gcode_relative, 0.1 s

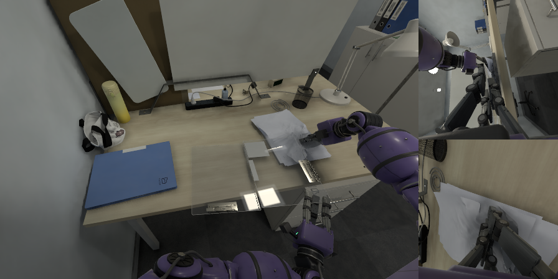R 647 -558 31, 56 6 -83, -82 -9 -57, 0. L 376 -417 33, 79 -61 4, 0 -6 -100, 1. Camera 181 -13 599, 68 -13 -72, -19 -98 0

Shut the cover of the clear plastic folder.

T1 G91 G1 X0.1 Y0.1 Z0.0
T2 G91 G1 X-1.2 Y1.8 Z0.2 A0.4 B-0.1 C0.3 S0.0
